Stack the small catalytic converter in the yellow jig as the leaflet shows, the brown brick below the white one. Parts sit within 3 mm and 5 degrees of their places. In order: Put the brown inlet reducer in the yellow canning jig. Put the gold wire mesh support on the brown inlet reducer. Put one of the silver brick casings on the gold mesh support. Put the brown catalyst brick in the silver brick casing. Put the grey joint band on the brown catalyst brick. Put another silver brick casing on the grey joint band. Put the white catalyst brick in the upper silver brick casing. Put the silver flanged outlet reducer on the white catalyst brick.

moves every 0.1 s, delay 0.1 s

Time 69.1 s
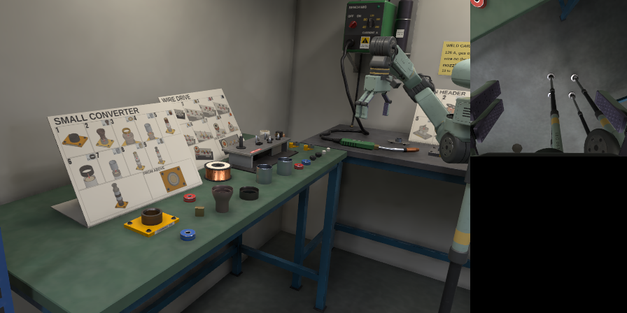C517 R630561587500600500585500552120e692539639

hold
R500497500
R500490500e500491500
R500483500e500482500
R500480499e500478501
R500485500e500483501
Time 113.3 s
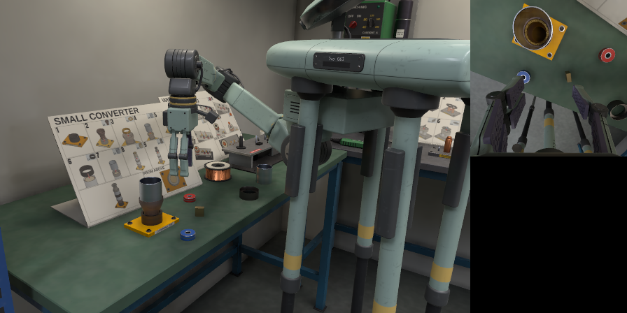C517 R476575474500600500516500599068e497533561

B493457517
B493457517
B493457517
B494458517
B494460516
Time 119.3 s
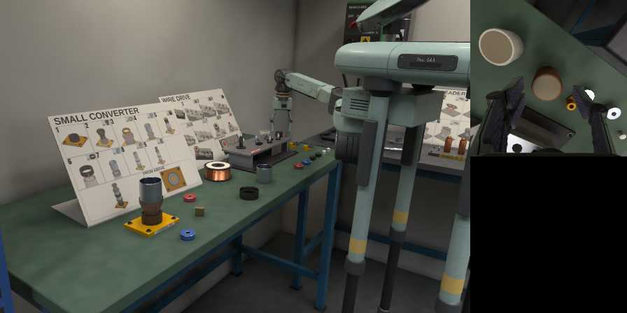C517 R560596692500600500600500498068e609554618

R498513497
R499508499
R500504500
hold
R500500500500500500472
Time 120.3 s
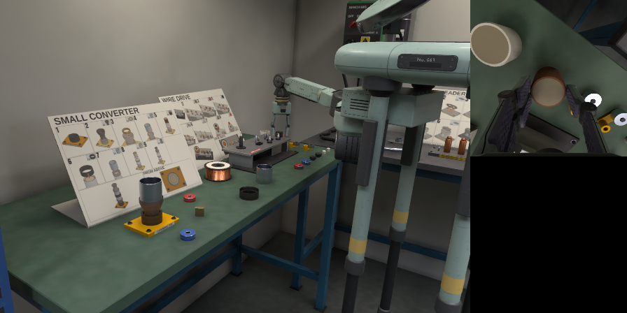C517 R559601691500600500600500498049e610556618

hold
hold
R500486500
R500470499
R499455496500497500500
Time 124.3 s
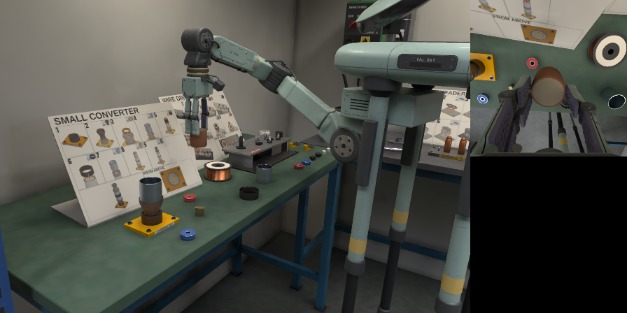C517 R474561518501600501547499588049e533527576

R477498447499491501500
R477498448500491501500
R477499449500492501500
R477500449500492501500
R477503448499491501500
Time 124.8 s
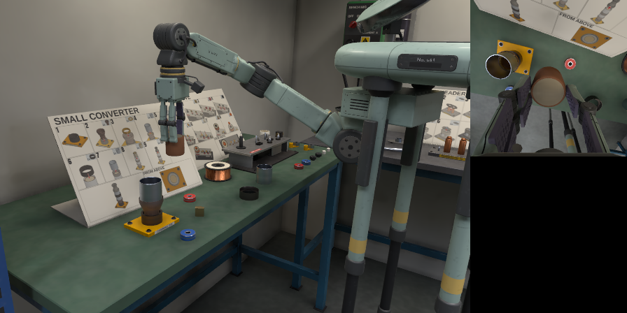C517 R461560490501600500532499595049e518529548

R478507451499491502500
R483512463500493502500
R489515477500495501500
R494509491
hold
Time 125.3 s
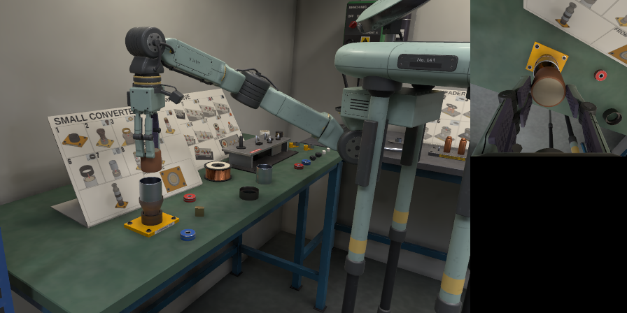C517 R451565471501600500520500598049e514534528

hold
R500500501
hold
hold
R500507501
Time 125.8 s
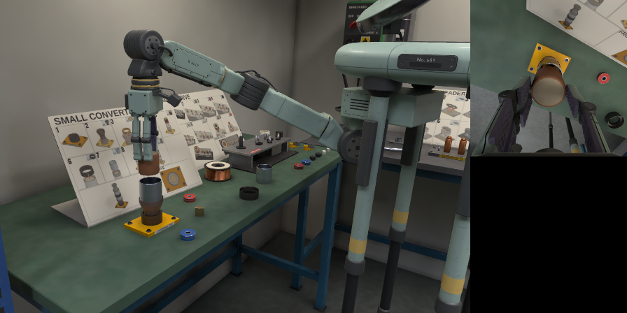C517 R451565471500600500520500598049e514534528

R501514501
R501517501
R500514500
R500516500
R500519500
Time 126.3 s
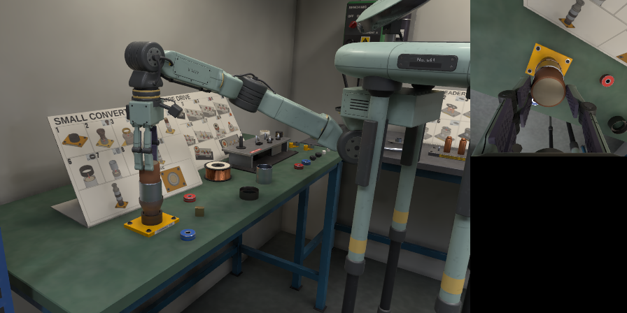C517 R451573471500600500520500598049e513537533

R500521501
R500518500
R500510500
R500503500
hold
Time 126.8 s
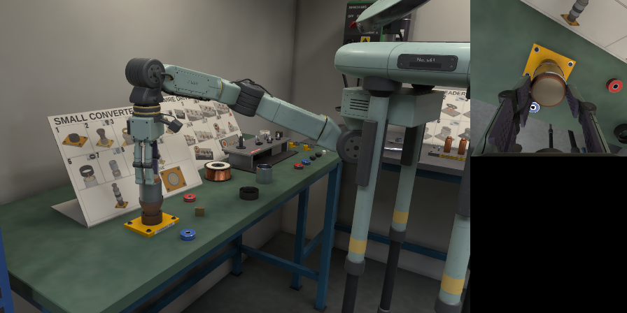C517 R451580471500600500520500598049e512540535

hold
R500500500500500500514
hold
hold
hold
hold
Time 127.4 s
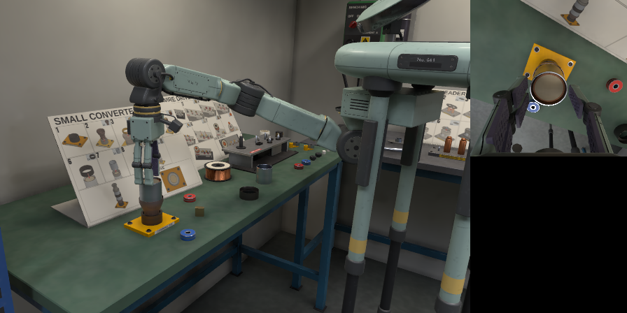C517 R451580471500600500520500598063e512540535

hold
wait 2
R504489504
R510480510500500500517
R524483521
R535495530e512487550
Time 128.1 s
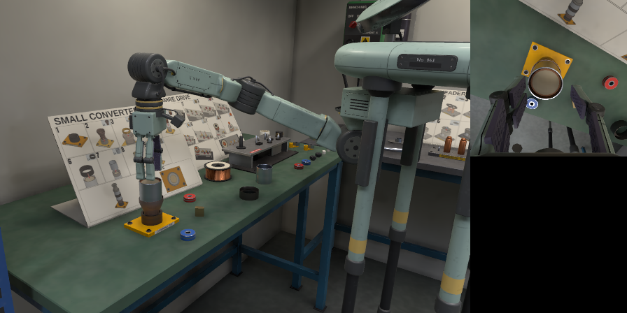C517 R455575474500600500520500598067e514537542

R540504536
R541509537
R542511536
R541513535
R541513536
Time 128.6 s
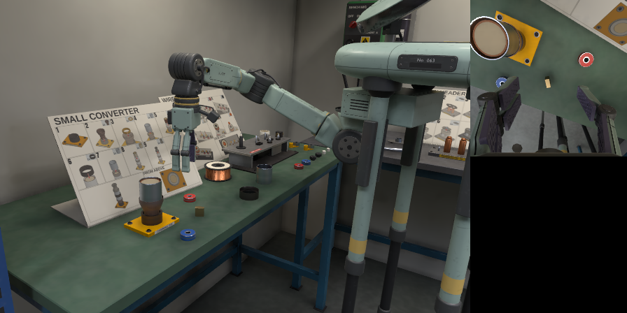C517 R477578491499600500519500598080e525534571

R540513535
R542513536
R541514536
R540517535
R539520534
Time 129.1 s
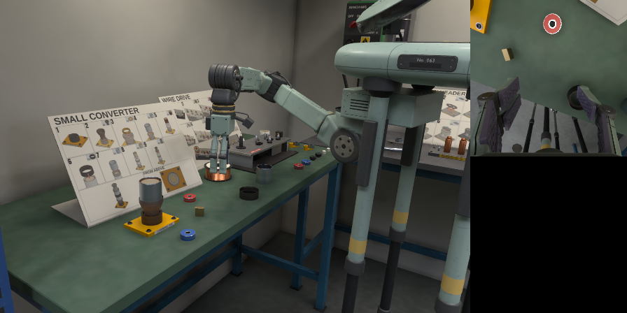C517 R500586509499600500520500598080e540538593

R535526531
R530532526
R520531517e517513518
R510525508
R504514503
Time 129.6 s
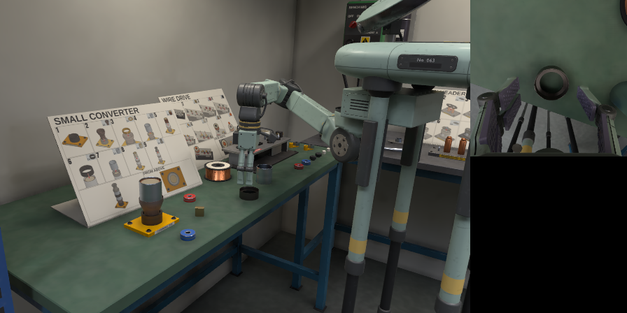C517 R515600522500600500520500598080e552545605

R501505501
hold
hold
R500508500
R501515499
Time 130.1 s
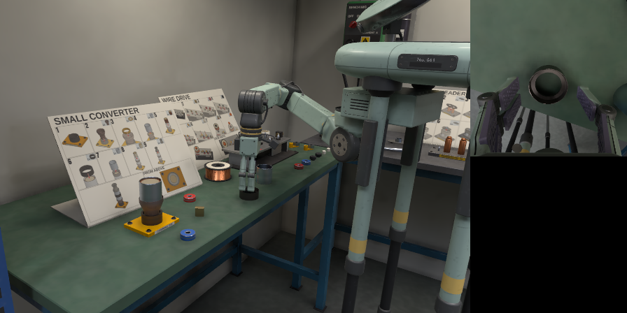C517 R516603522500600500520500598080e552546605

R501516499
R500512500
R500507500
hold
hold
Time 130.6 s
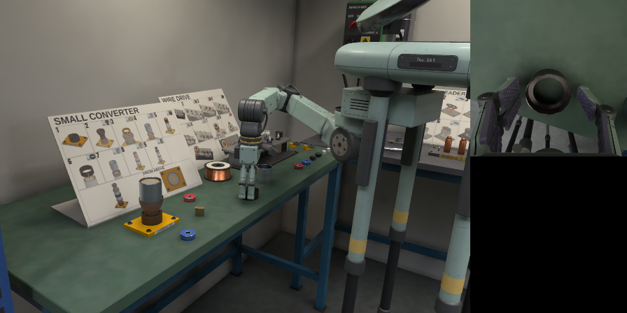C517 R516609522500600500520500598080e551549605

R500500500500500500471
hold
hold
hold
hold
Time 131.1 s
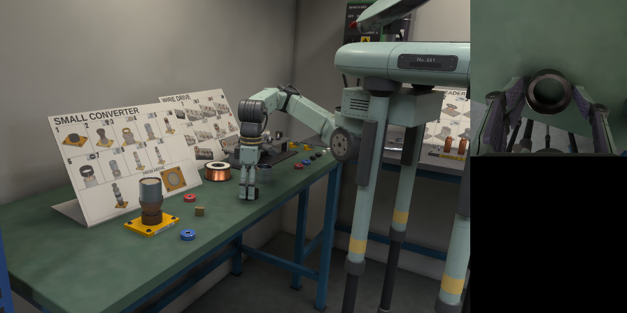C517 R516609522500600500520500598061e551549605

hold
hold
hold
R500487500
R499473500
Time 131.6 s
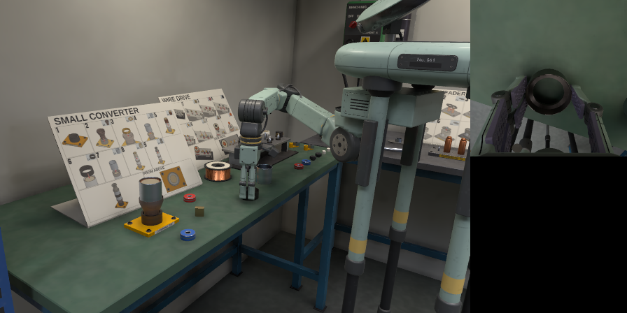C517 R516609522500600500520500598060e552548605

R495461496
R490457491
R480459482
R471468475
R465476470
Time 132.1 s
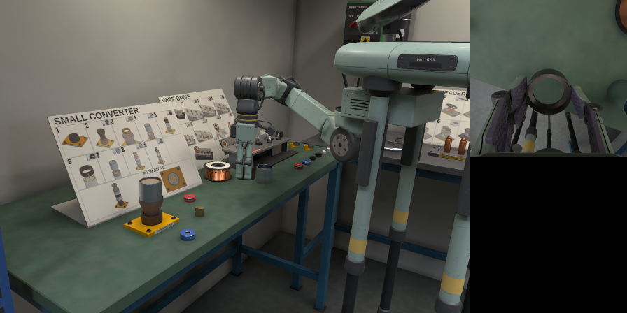C517 R510589517500600500520500598060e545538597

R463480467
R462483466
R461486466
R460488466
R460488466
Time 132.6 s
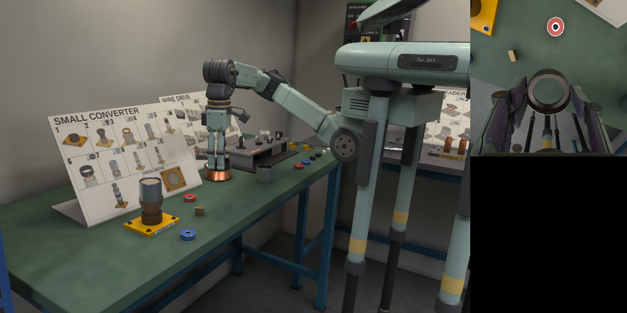C517 R489579500501600500520500598060e529534577

R461487466
R462488466
R461489466
R460490466
R460492466
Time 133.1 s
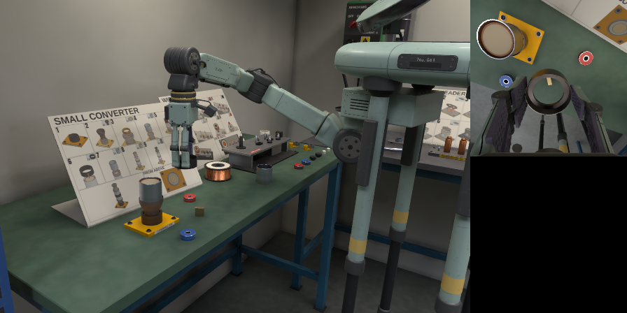C517 R467572483502600500520500598060e517534551

R463497468
R471504475
R481510485
R491509494
hold
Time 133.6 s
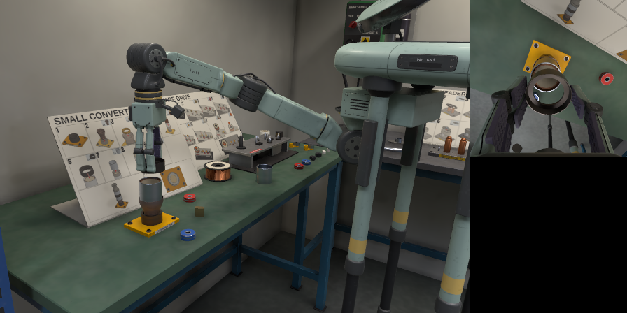C517 R452573471501600500520500598060e513537533

hold
hold
R500506500
R500512500
R500513500
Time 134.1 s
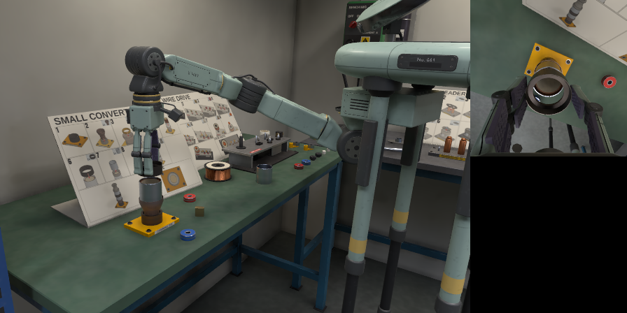C517 R452576471500600500519500598060e512538534

R500510500
R500510500
R500509500
R500506500
hold
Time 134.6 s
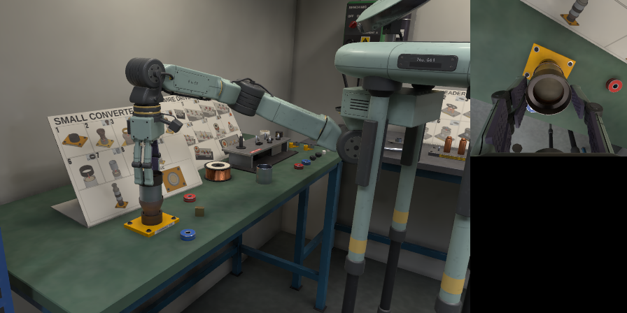C517 R451581471500600500520500598060e512540536

hold
R500500500500500500514
hold
hold
hold
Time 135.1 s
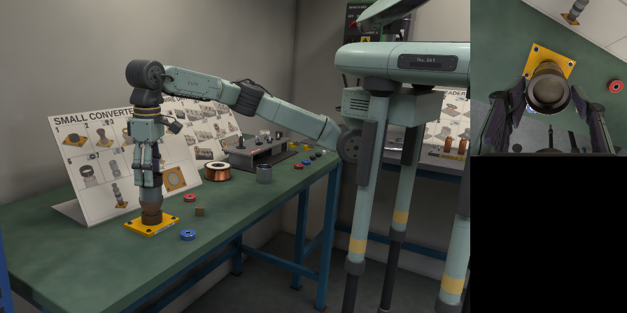C517 R452581471500600500520500598071e512540536

hold
hold
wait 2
R500486500
R501473502
R511466512
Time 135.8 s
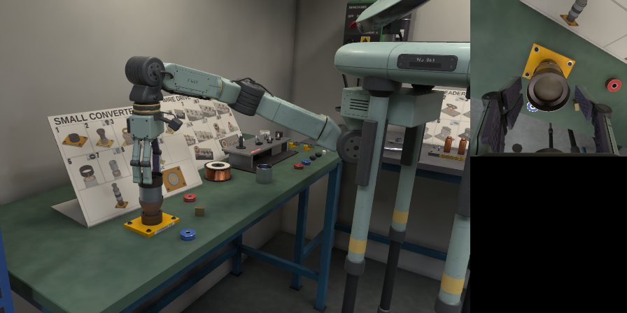C517 R452576472500600500520500598074e512538534

R521470524
R528483536e513483547
R533497541500500500500
R535507542
R535511541
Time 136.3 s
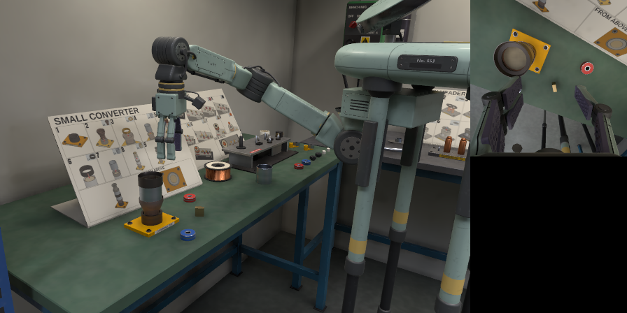C517 R467569489499600500519500598074e521531558

R534513542
R535514542
R535515543
R535514542
R535514541
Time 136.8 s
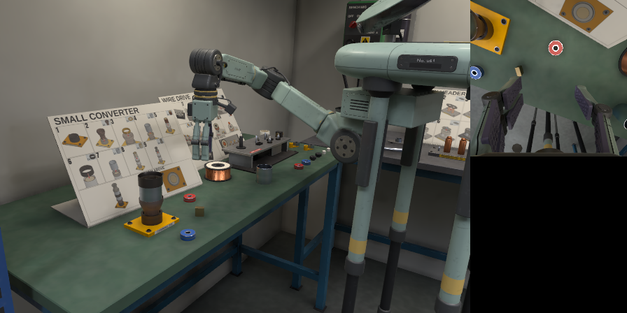C517 R487576510499600500519500598074e535533584

R535514542
R535514542e536510540
R535514542e539511538
R535515542e541515536
R535514542e543519533
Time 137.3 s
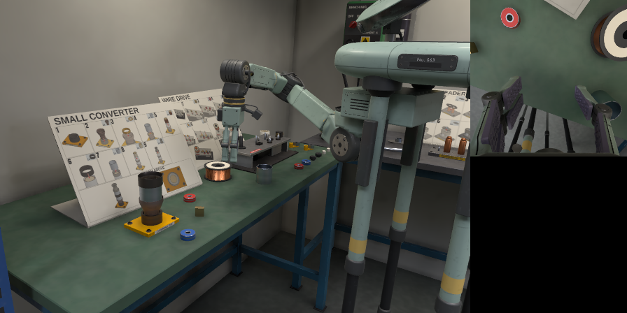C517 R506583531499600500520500598074e556540605

R535514542e546520530
R535515542e551519527
R535515541e561508522
R533516539e561508517
R526514530e546511511
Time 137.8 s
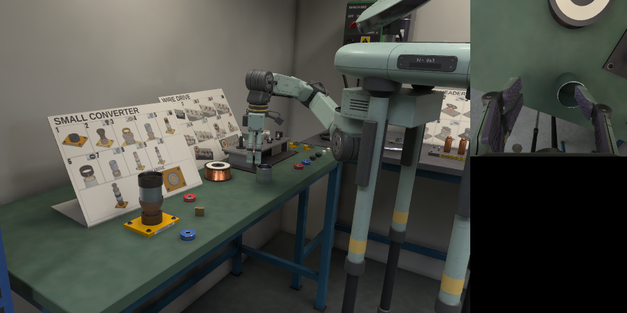C517 R525591552499600500520500598074e586547617

R517512521e534506506
R509507510e519498501
hold
R500500500
hold
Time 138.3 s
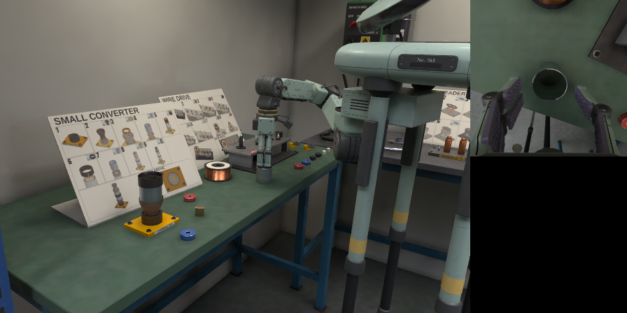C517 R530594557500600500519500598074e596549617

R500501500
R499507501
R499513502
R499515501
R500512500
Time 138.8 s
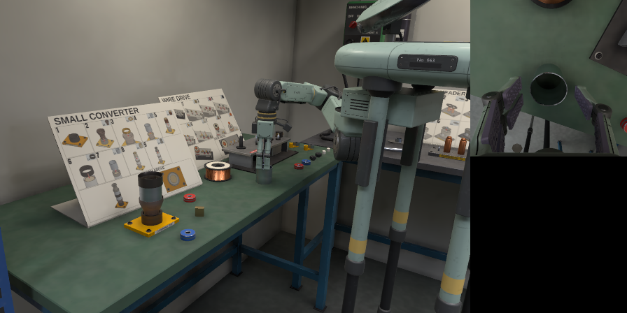C517 R530599557500600500520500598074e596551618

R500506500
hold
R500500500
R500500500500500500471
hold
hold
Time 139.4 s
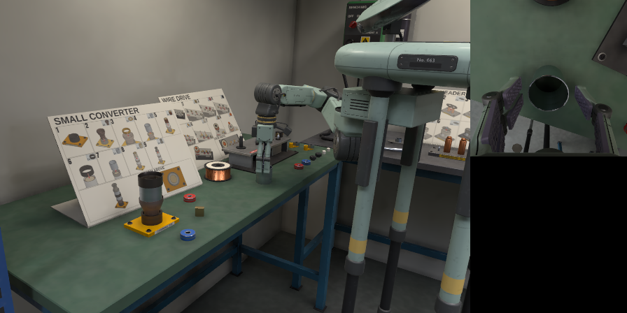C517 R530600557500600500519500598069e596552618

hold
hold
hold
hold
hold
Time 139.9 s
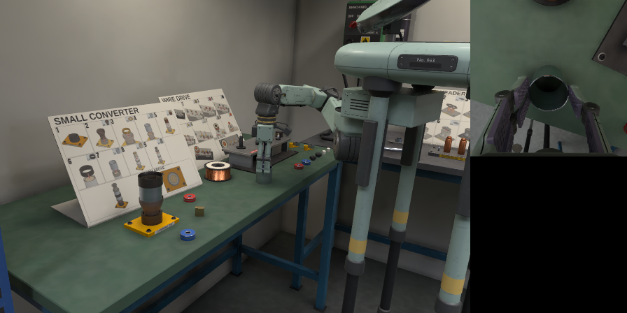C517 R530600557500600500520500598054e596552618

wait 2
R500487500
R499473499
R497461494
R493456487
R486461476
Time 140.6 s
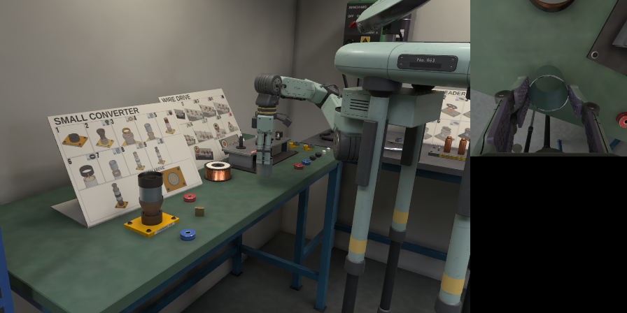C517 R529588556500600500520500598054e592544616

R480468466e463465480
R476478460e459467476
R475483456e450480476
R475487455e446492476
R473488455e443498472
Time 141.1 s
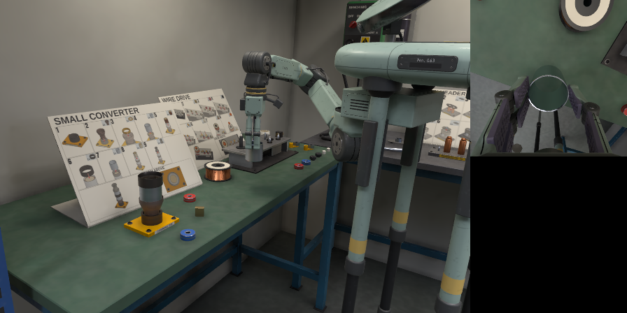C517 R517574536500600500519499598054e567531605

R472490456e447500470
R471490456e454495466
R470490457e457497463
R469489459e458503462
R467489459
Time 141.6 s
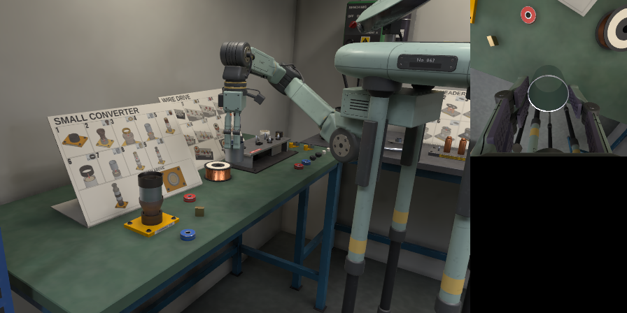C517 R500568514501600500519500598054e540530587

R466490461
R464489461
R463490463
R462490465
R461489466
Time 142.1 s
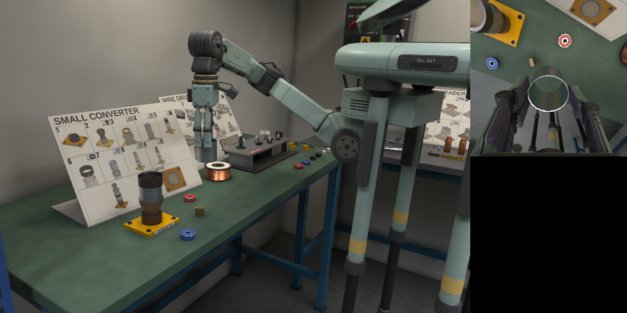C517 R480563494501600500520500598054e525528564

R460490466
R460492467
R459495467
R461498468
R471506476
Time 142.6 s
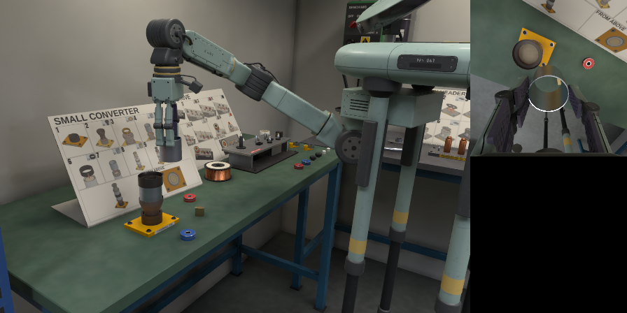C517 R458558477502600500520500598054e516530533

R482511486
R491508496
R496503500
hold
hold
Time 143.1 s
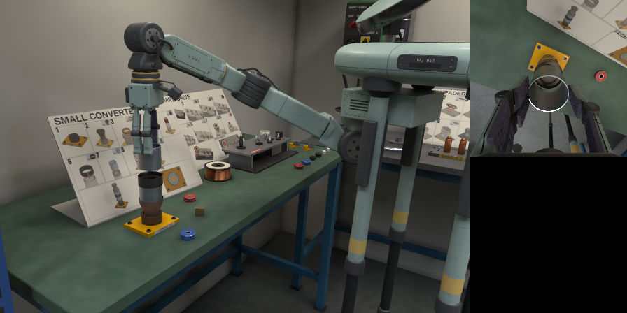C517 R451561471500600500520500598054e515532527

R499506501
R499512501
R499513501
R500510500
R501509499
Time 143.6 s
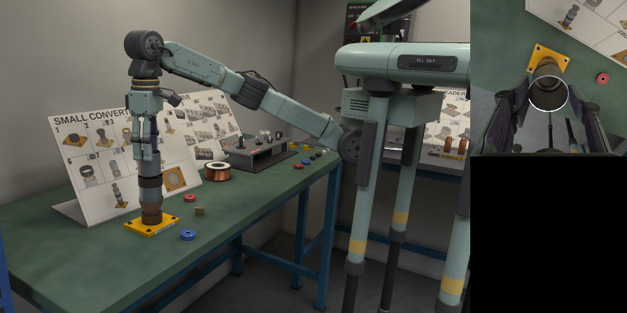C517 R451566472500600500520500598054e514535529

R500508500
R500505500
hold
hold
hold
R500500500500500500513
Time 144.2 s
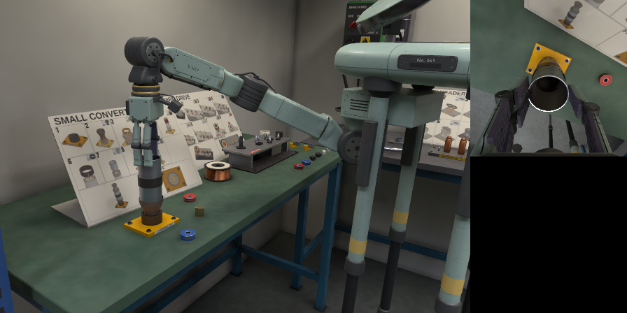C517 R451569471500600500519500598054e513536531

hold
hold
hold
hold
hold
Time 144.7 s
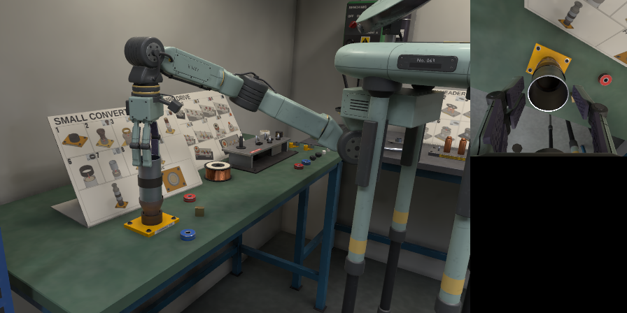C517 R451569471500600500520500598068e513536531

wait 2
R500490500
R500481500
R500477500
R500482500
R500490500
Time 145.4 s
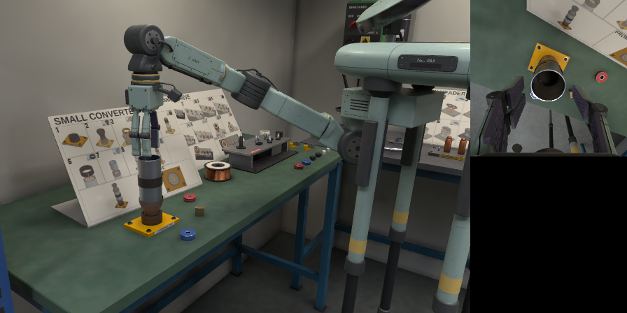C517 R451561471500600500520500598068e515532526

hold
R500500500
hold
B501500500
B508502500
B522505500
B538509500
